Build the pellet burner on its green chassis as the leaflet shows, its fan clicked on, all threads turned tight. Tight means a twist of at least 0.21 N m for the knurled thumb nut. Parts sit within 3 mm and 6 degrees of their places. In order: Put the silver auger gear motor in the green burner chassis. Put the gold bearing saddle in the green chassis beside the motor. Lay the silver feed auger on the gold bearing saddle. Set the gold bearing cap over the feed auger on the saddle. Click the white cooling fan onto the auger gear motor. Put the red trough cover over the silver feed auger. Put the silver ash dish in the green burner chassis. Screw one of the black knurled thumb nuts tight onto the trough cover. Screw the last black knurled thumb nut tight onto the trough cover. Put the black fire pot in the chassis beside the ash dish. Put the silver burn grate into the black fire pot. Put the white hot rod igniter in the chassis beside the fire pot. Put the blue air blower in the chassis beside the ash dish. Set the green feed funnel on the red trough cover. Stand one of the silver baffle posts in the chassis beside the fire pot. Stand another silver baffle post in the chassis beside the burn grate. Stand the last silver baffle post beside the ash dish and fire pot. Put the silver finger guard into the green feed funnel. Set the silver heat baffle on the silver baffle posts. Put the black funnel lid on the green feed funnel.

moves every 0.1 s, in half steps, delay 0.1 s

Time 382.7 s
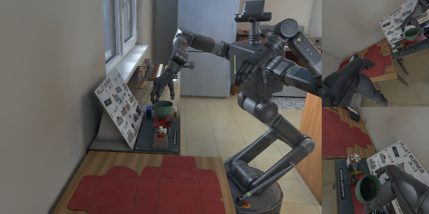C520 R510608575499600500425499433095t515488623i521603625m506593625r490541566l479540559e535547670 L592567518500600500595500530096t515512623i521394624m504394625r487393622l472396602e671571510

R502498501m501461454
Rm501485467
hold
Rm501499495
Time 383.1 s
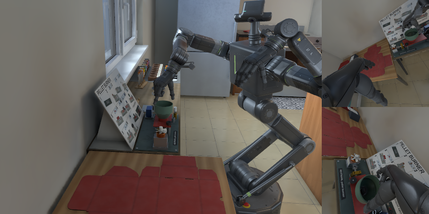C520 R510608575499600500425499433071t515488623i516605624m506544579r490541566l479540559e535547670 L592567518500600500595500530096t515512623i521394624m504394625r487393622l472396602e671571510

hold
R498486512500502500500t500505501i499495501m500500499
R495468527500506500500t500510501i499489501
R486460559500510500500t500512501i499488501e497468547
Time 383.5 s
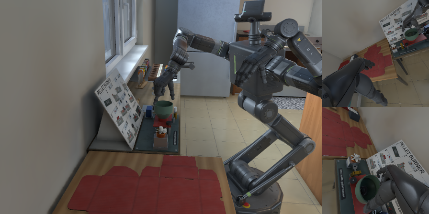C520 R510608575499600500425499434069t515490624i515603624m506543574r490541566l479540559e535546670 L592567518500600500595500530096t515512623i521394624m504394625r487393622l472396602e671571510

R478470594500516500500t500512500i500487500e494468579
R469484623500522500500t500512500i500488500e491476597
R467496637500526500500t500512500i500488500e495482608
R466498642501530498500t500512500i500488500e500488608
